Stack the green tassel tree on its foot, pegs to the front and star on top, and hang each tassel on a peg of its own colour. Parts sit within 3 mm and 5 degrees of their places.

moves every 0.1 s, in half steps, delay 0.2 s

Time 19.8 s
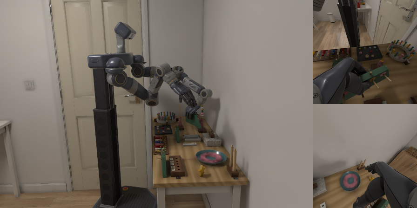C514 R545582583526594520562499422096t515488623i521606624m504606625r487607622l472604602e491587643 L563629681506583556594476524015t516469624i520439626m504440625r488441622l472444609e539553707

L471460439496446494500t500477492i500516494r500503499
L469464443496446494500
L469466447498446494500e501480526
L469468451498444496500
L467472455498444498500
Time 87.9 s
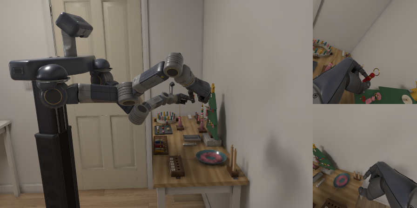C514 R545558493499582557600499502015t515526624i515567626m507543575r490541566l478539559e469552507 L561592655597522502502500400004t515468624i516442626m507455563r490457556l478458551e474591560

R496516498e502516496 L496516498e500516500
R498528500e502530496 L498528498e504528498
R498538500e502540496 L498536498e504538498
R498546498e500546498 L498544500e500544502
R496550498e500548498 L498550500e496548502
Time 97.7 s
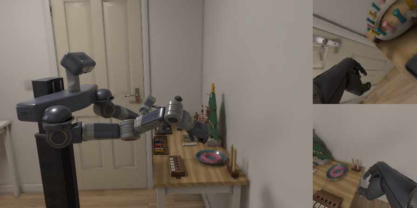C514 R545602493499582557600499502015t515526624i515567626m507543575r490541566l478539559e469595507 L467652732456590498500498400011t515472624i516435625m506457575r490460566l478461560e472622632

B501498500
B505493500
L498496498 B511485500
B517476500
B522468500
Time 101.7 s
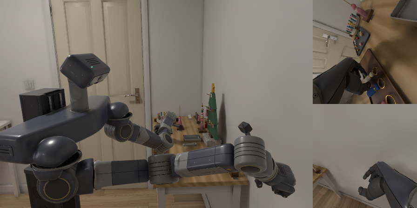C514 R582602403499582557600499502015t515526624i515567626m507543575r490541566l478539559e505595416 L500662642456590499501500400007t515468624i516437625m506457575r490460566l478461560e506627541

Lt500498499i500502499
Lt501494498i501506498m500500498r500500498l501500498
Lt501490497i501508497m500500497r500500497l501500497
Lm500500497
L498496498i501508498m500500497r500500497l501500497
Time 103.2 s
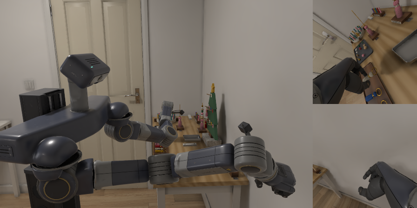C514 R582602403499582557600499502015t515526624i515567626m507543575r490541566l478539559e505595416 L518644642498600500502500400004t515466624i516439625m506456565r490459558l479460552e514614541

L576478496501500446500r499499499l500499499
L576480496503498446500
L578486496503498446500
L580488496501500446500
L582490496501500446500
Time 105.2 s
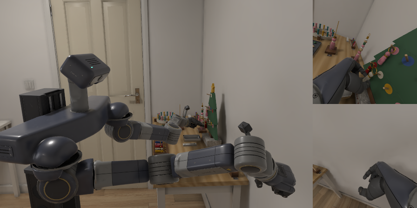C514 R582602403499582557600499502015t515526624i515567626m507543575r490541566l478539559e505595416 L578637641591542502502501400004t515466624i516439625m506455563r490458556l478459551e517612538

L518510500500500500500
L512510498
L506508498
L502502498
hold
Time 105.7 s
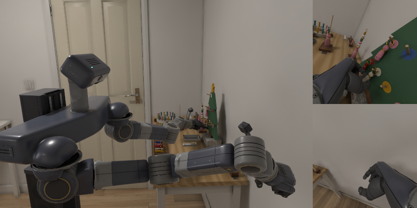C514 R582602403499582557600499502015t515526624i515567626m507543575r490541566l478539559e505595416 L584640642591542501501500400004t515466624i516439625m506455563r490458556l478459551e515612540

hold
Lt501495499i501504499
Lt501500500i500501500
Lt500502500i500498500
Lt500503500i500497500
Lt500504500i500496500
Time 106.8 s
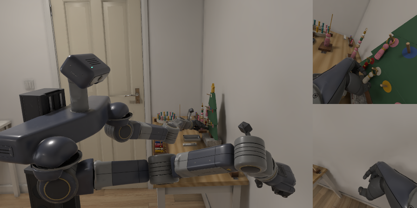C514 R582602403499582557600499502015t515526624i515567626m507543575r490541566l478539559e505595416 L584641642591542501501501400013t515473624i516433625m506456567r490460559l479460553e515612540

Lm500501503r500500502l500500502
Lm500500502r500500502
Lm500499502l501500502
Lr500500502
Lm500499502r500500502l501500502
L492498498r500500502
L484498498m500499502
L468496497
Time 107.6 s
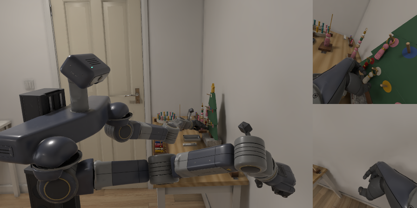C514 R582602403499582557600499502015t515526624i515567626m507543575r490541566l478539559e505595416 L584641642591542501501501400013t515473624i516432625m506457573r490460565l479461559e515612540

L452496497500500502500
L438496495500500510500t500497500i500502500e508502486
L426496494500500522500t500493499i500506499m500500498r500500498l500500499
L418494492499502534500t500498500i500502500m499500500r501500500l500500501
L414494490499502544500t500501500r500500501l500500501
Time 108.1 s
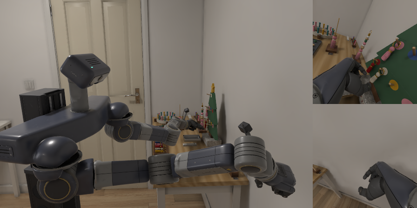C514 R582602403499582557600499502015t515526624i515567626m507543575r490541566l478539559e505595416 L570640641587549502502501400010t515471624i516434625m507457574r490460565l479461559e517614536

L414492492501500550500m500500501
L420494490499500552500i499499500
L424496490499500554500t500501500e502494500
L424496490499500554500e502494502
L426498490499500554500
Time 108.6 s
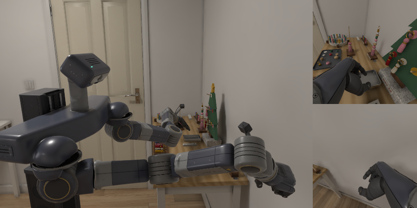C514 R582602403499582557600499502015t515526624i515567626m507543575r490541566l478539559e505595416 L548641639560580501501501400011t515471624i515434625m506457574r490460566l479461560e518614535

L426498490501500554500
L428502490499500554500
L428506490499500554500
L428512488499500552500
L428516488499500552500
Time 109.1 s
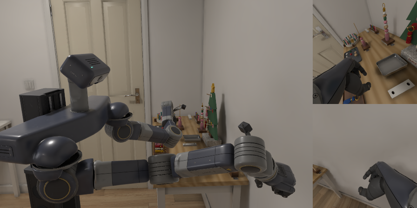C514 R582602403499582557600499502015t515526624i515567626m507543575r490541566l478539559e505595416 L526642636512599501502501400011t515472624i515434625m506457574r490460566l479461560e517617535

L430524490499500552500
L436532491501500548500
L450534493501500540500e486532490
L466528495501500528500
L482518496500500516500
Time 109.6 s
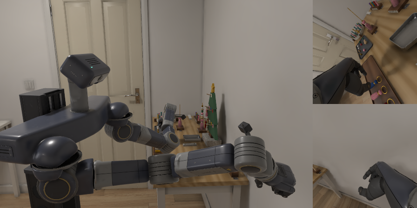C514 R582602403499582557600499502015t515526624i515567626m507543575r490541566l478539559e505595416 L505650633462592501501502400011t515472624i515434625m506457574r490460566l479461560e512626534

hold
hold
L498498498
hold
L496504498
L494516500
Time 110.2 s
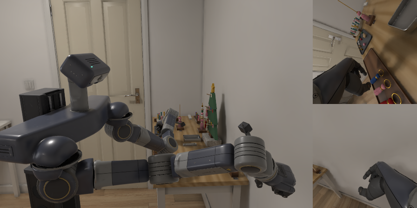C514 R582602403499582557600499502015t515526624i515567626m507543575r490541566l478539559e505595416 L503652633455589501501502400011t515472624i515434625m506457574r490460566l479461560e511628533

L490528500
L488536500
L490534500t500495500i500505500
L492526498
L496514498500500498500i501505500
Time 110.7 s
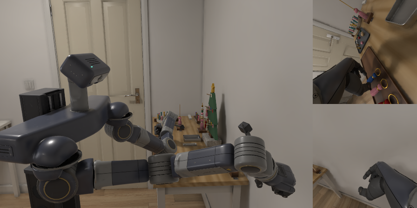C514 R582602403499582557600499502015t515526624i515567626m507543575r490541566l478539559e505595416 L501659633455589501501502400011t515472624i515434625m506457574r490460566l479461560e509632532

Lt500496500i501505500
Lt500498499i500503499l500500499
Lt501494498i501507498m500500498r500500498l500500498
Lt501491497i501510496m500500497r500500497l501500497
Lm500500497
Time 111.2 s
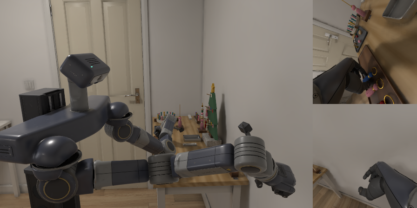C514 R582602403499582557600499502015t515526624i515567626m507543575r490541566l478539559e505595416 L501662633456590501501502400005t515468624i515439626m506457574r490460566l478461560e509632532

Lm500500497r500500497l501499497
L498492498t502490498m500500497r500500497
L498482498m500500497l501500498
L506462500500500492500i501508498m500500497r500500497l500500498
L516440500500500482500
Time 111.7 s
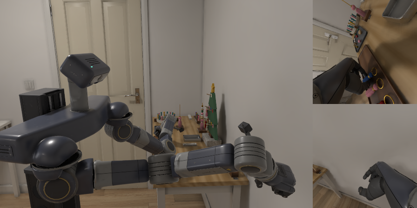C514 R582602403499582557600499502015t515526624i515567626m507543575r490541566l478539559e505595416 L500661633456590501501501400004t515467624i516440625m507456569r490460561l479460555e509632532

L530424499499500470500t501490497m500500497r500499497l500500498
L548420501501500458500
L562422501501498450500t501491497i502509497m500500497r500499498l500499498e530438509
L570430500501498448500e528438507
L574436500501500446500e522446504
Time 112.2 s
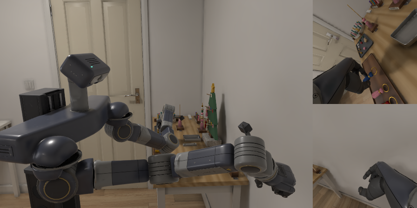C514 R582602403499582557600499502015t515526624i515567626m507543575r490541566l478539559e505595416 L513642633487599501502501400004t516466624i516439625m507456565r490459558l479460552e515619535

L576442500501500444500i501509497m500499498r500499499l500499499e518452502
L576446502501500444500
L576450502501500444500
L578452500501500444500r499498499
L582454500501498446500
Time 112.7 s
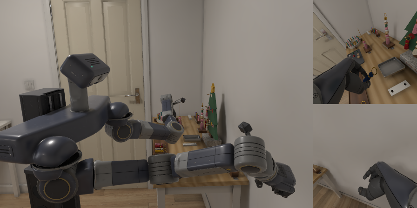C514 R582602403499582557600499502015t515526624i515567626m507543575r490541566l478539559e505595416 L534628634534594501503500400004t516467624i516440625m507455562r490458556l478458551e520607535

L586458500501498446500
L588462500503500446500e512484486
L586468500503498448500
L586474500501498452500
L572482500501500460500
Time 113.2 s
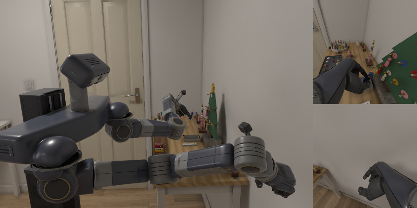C514 R582602403499582557600499502015t515526624i515567626m507543575r490541566l478539559e505595416 L560615635576565502503500400004t516467624i516440625m507455562r490457556l478458551e523602531

L550490501501500472500
L528496499502498484500
hold
hold
hold
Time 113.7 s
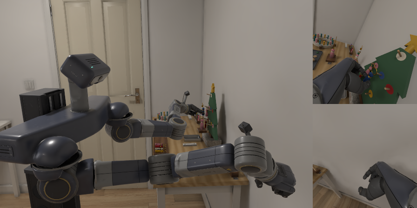C514 R582602403499582557600499502015t515526624i515567626m507543575r490541566l478539559e505595416 L576611635591542504504500400004t516467624i516440625m507455562r490457556l478458551e524603530

L504502500500506500500
L512506500500510500500
L518510502500508502500
L522510500
L520510498500502500500
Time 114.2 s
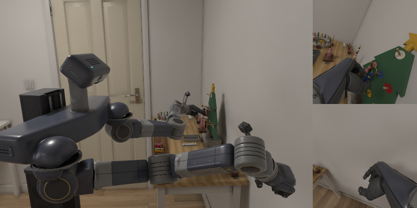C514 R582602403499582557600499502015t515526624i515567626m507543575r490541566l478539559e505595416 L578613636591542500500500400004t516467624i516440625m507455562r490457556l478458551e522603533

L516510498
L510510500
L506506500
L500502500
L498498498
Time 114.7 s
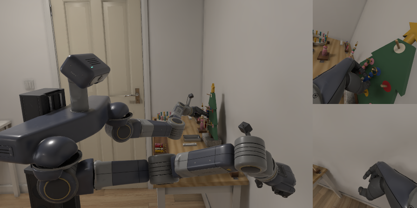C514 R582602403499582557600499502015t515526624i515567626m507543575r490541566l478539559e505595416 L584616636590543498498500400004t516467624i516440625m507455562r490457556l478458551e521604534

hold
hold
hold
Lt501493498i501506499
Lt500497499i500502499
Lt500501500i500499500
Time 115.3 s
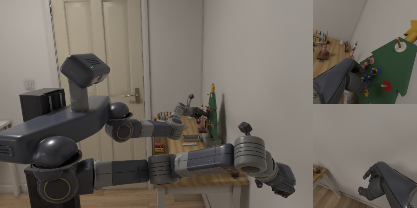C514 R582602403499582557600499502015t515526624i515567626m507543575r490541566l478539559e505595416 L584617636590543498498500400005t516467624i516439625m507455562r490457556l478458551e521604534

Lt500502500i500498500
Lt500503500i500497500
Lt500504500i500496500
Lt500505500m500501505r500502504l501502502
Li500497500m500502507r500501503l500501503
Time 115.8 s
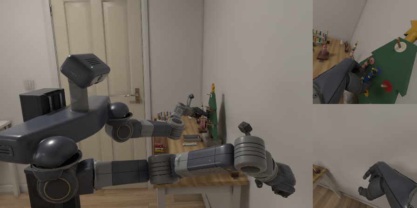C514 R582602403499582557600499502015t515526624i515567626m507543575r490541566l478539559e505595416 L584617636590543498498500400010t515470624i516436625m507455562r490457556l478458551e521604534

Lm500502508r500502507l501502506
Li499499500m500502504r500500504l500500504
Lm500501503r500500503l500500502
Lm500500502r500500502l500500502
Lr500500502
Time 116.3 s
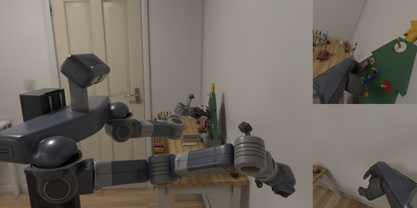C514 R582602403499582557600499502015t515526624i515567626m507543575r490541566l478539559e505595416 L584617636590543498498500400013t515474624i515433625m507458572r490459564l478460558e521604534

Lm499499502r500500502
Ll501500501
L496498498r500501501l501500501
L488498498m500499501
L476498497m500499501r500501501
L460498497e504498494
L444498497500500506500e502502494
L430500496500500516500t500495499i501505499e500506496
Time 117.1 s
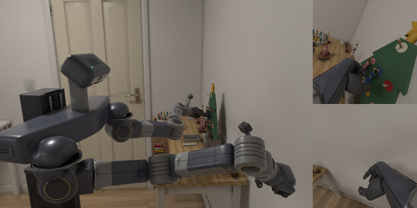C514 R582602403499582557600499502015t515526624i515567626m507543575r490541566l478539559e505595416 L581617636591542498498500400014t515474624i515433625m506457574r490460566l479460559e522604533

L420504492501500526500t500498500i500502500l500501501e500506498
L414510490501500538500t500496499i501504499l500501500e500504498
L412516488501500548500t500502500i500499500e498506500
L414520486501500552500t500501500e498506500
L416524486501500552500
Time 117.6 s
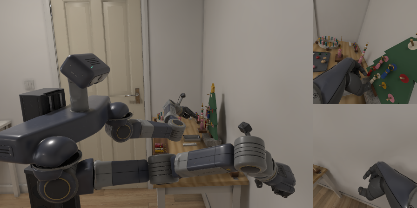C514 R582602403499582557600499502015t515526624i515567626m507543575r490541566l478539559e505595416 L557620634574567499499500400009t516471624i516436625m506457574r490460566l478461559e522606532

L422526486501500554500
L424528486499500554500
L426530486499500554500
L428530486501500554500
L428534486501500554500
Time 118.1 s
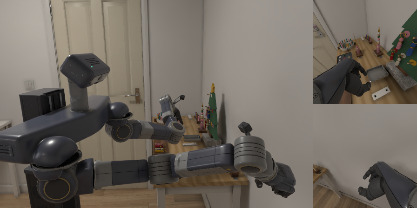C514 R582602403499582557600499502015t515526624i515567626m507543575r490541566l478539559e505595416 L536628630537593500500500400011t515472624i516435625m506457574r490460566l478461559e520611532

L430538484499500552500
L430544486499498552500
L430550486501498552500e484548484
L436554487501500550500
L446554489501500546500
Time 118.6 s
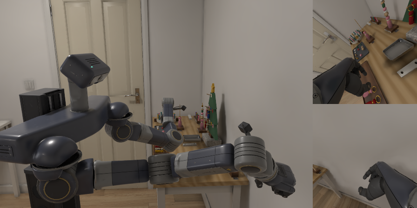C514 R582602403499582557600499502015t515526624i515567626m507543575r490541566l478539559e505595416 L512642626482598500501500400011t515472624i516435625m506457574r490460566l478461559e517623530

L460546493499500534500
L476532495498500522500
L488516496500500510500
L496504498
hold
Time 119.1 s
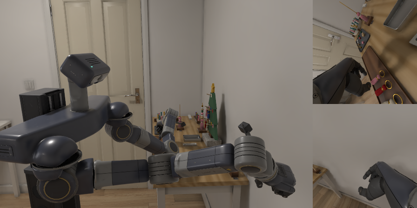C514 R582602403499582557600499502015t515526624i515567626m507543575r490541566l478539559e505595416 L503652624455590500501500400011t515472624i516435625m506457574r490460566l478461559e512633527

hold
L496504498
L496512498502500500500
L494522498
L492528498502500498500
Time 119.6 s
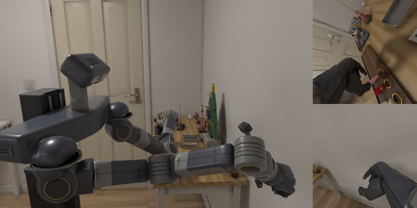C514 R582602403499582557600499502015t515526624i515567626m507543575r490541566l478539559e505595416 L502654624455589500501501400011t515472624i516435625m506457574r490460566l478461559e511634526

L492530498
L492526498t500497500i500502500
L494520498i500503500
L496510498t500497500
Lt500497500i500503500
